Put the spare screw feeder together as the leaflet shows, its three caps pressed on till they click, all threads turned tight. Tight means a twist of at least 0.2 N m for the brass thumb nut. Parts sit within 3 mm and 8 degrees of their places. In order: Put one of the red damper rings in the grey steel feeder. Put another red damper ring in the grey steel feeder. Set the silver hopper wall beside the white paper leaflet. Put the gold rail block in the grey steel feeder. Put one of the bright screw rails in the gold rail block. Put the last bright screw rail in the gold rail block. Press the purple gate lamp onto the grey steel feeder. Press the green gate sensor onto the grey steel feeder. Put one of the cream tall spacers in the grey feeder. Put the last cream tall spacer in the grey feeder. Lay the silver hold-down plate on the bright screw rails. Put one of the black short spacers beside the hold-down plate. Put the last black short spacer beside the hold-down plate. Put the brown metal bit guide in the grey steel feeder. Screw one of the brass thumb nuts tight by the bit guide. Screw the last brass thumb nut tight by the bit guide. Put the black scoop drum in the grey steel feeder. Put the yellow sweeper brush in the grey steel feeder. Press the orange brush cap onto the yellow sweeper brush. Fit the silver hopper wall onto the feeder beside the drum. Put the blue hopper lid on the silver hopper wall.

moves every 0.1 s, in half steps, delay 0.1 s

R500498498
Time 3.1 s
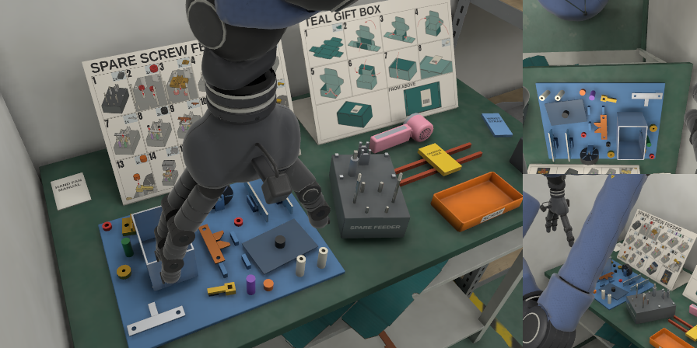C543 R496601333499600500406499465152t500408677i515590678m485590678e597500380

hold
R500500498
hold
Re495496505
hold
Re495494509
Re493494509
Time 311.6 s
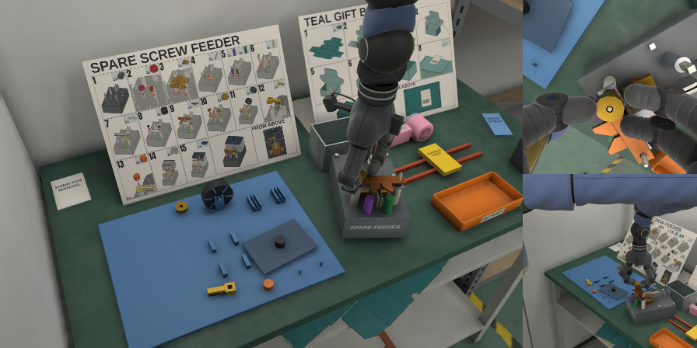C543 R545649406499600500537500593021t500477659i515521660m485520660e637508427

R502496498502432500500
R500496498502470500500
R500498498500494500500
hold
Ri500499500
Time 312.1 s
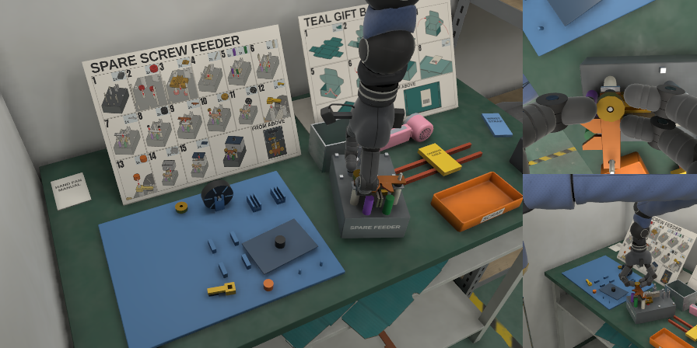C543 R546649406500600500507500600022t500477658i515521660m485520660e635506428

Rt500501500i500495499m500495500
Rt500500501
Ri500495500m500495500
Ri500495500m500495500
Rt500503499i500499500m500499500
Rt500507497i500497498m500497498
Rt500510495i500495496m500495496
Rt500510495i500494496m500494496
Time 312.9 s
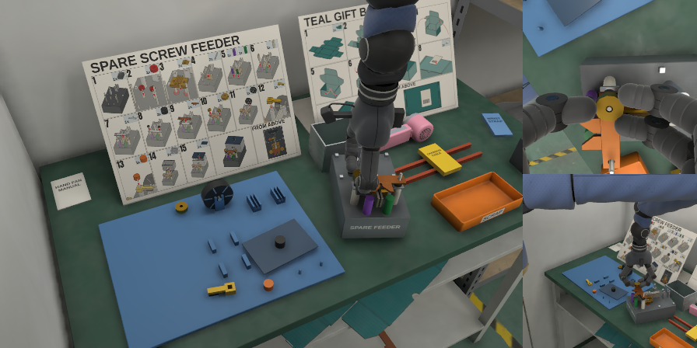C543 R546649406500600500507500600015t500478658i515516659m485515659e635506428

Rt500511495i500492496m500492496
Rm500493497
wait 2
R500496498500526500500
R500496498500564500500
R500496500500588500500
R500496500500594500500e508512497
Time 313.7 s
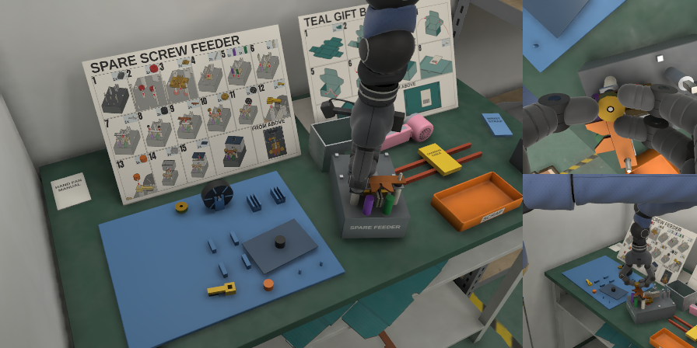C543 R546649406499600500546500589014t500479658i515516659m485514659e637509427

R500496500500594498500
R500496498500594498500
R500496498500596500500e510512497
R502496500500596500500
R502496500500594500500
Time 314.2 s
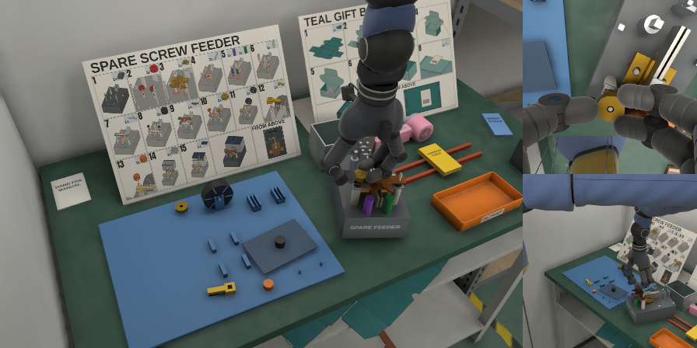C543 R545649406499600500598501519014t500479658i515515660m485515660e639511427

R502496498500594498500e510512499
R502496498500594498500
R502496498500594498500
R502496498500596498500e504510497
R502496498500596498500
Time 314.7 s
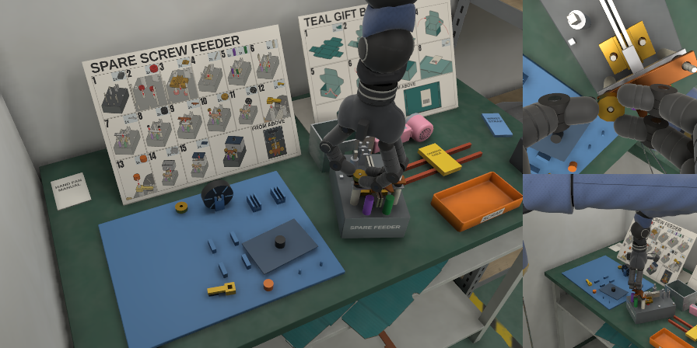C543 R545648407500600499575500434014t500479658i515515660m485515660e640514427

R502498498502594500500
R502496498502594500500e506512497
R502496498500594498500
R501498496498594498500
R501498496500594500500e506508497
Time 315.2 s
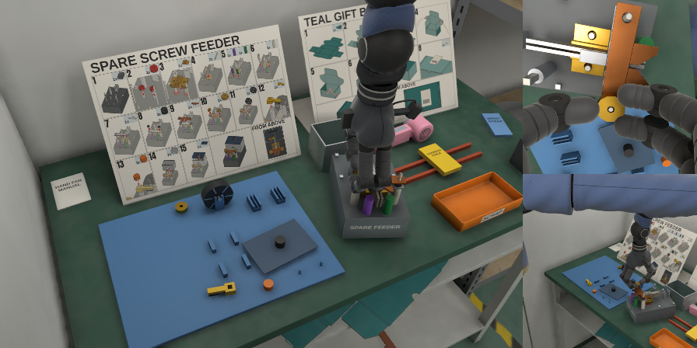C543 R545649407500600500495500400014t500479658i515516660m485515660e641518426

R501496496500594500500
R501496496500592500500
R501496496500592498500e504512497
R499498496500594498500
R499498496500594500500e506510497
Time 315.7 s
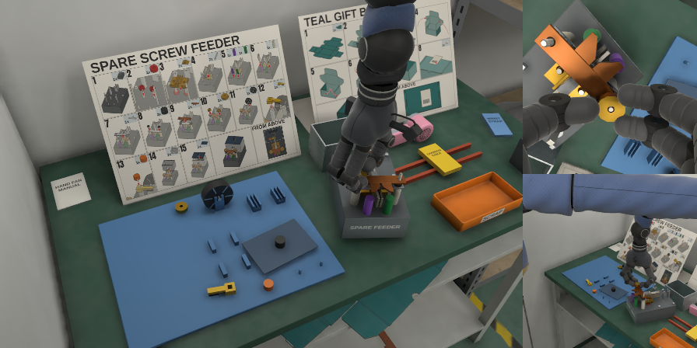C543 R546649407500600500418500442014t500479658i515516660m485515660e642520426

R499496496500592500500
R499496496500592500500
R499498496500594500500e506508497
R499498496500594500500
R497496496500592500500
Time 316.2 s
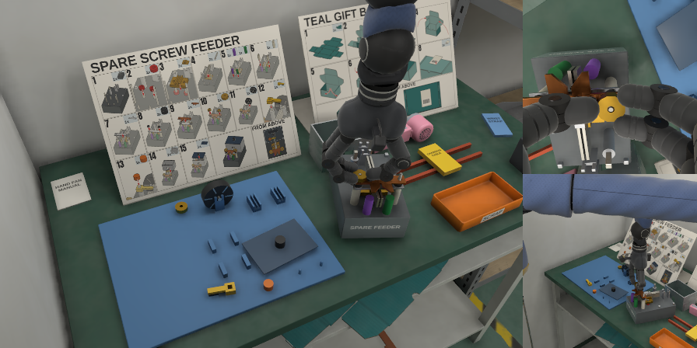C543 R546649407500600500404500529014t500479658i515516660m485515660e644522425

R497496496500592500500e504508497
R498498498500594500500
R498498498500594498500
R498496498500574498500
R498496498500538500500e506498499
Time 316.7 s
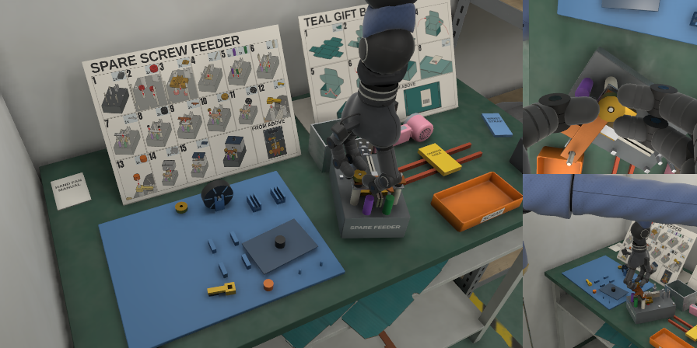C543 R546649406500600499458500591013t500479658i515515660m485514659e644525425

hold
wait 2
Rt500505498i500496498m500496498
Rt500501500i500499500m500499500
Rt500499500i500501500m500501500
Rt500498500i500503500m500503500
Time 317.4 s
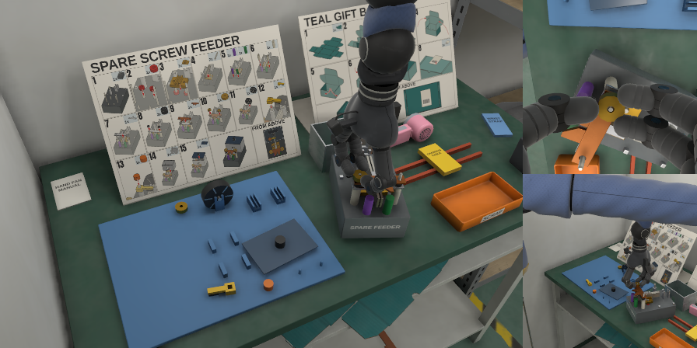C543 R546649406499600499462500593015t500478659i515516660m485515660e644524425

Rt500498499
Rm500502500
Ri500501500
Rt500499500
R500498498502482500500
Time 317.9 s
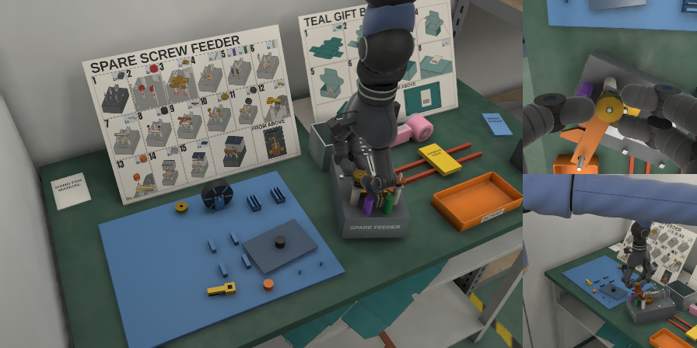C543 R545649407499600499462500592021t500475658i515519660m485518660e644524425

R500498498502444500500
R501496496500416500500
R501496496500408500500e504490501
R500498498500408502500t500502500i500502500m500503500
R500498498500406500500
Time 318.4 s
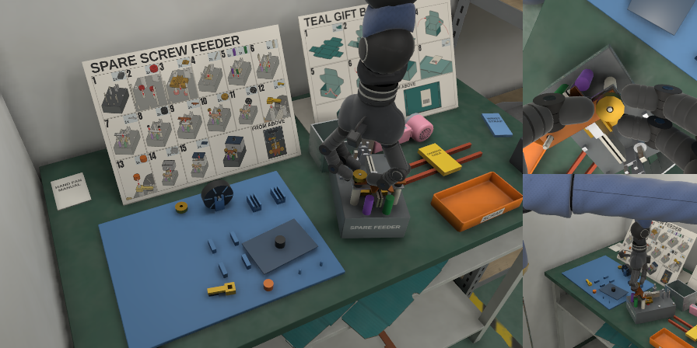C543 R546649407499600500410499543021t500475658i515519660m485518660e644523425

R499496496500406500500t500502500e500490502
R499496496500408500500
R500498498500408500500
R500498498500406502500e500492500
R500496498500406502500
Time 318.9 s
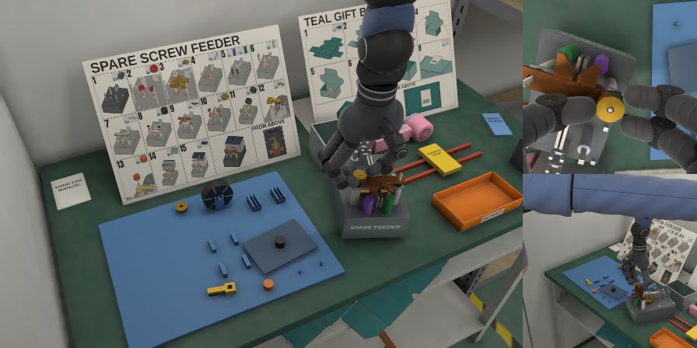C543 R546649407500600500411499455022t500477658i515521660m485521660e643520425

R500496498500408500500t500501500
R499498496500408500500e498490502
R499498496500406502500
R499496496502406502500
R500496498502408500500e496490503
